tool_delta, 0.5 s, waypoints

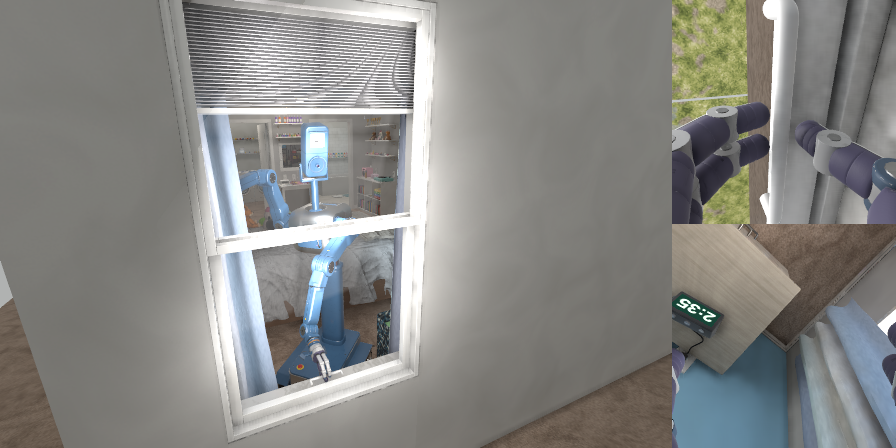R -525 458 1463, 0 100 0, 92 0 -39, 126, tips 0 -75 146, 12 74 147, -12 74 147. L -72 989 1115, 36 41 -84, -16 91 38, 16, tips 0 16 144, 12 -17 145, -12 -17 146. Camera 1700, -1 27 96, 100 3 0

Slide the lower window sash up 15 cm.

R500500500 L501500500500500500495t500499501i500502501m500502501
